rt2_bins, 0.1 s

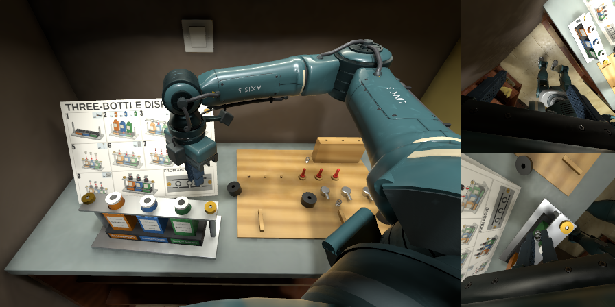R 417 -175 183, 0 0 -100, -98 -19 0, 13. L 331 253 543, 0 0 -100, 0 -100 0, 110. Base. Head -35 41. Camera 98 -49 550, 61 -43 -66, -58 -82 0

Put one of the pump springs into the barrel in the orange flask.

0 139 148 130 128 128 128 235 128 128 128 128 128 128 0 128 128 128 128 128
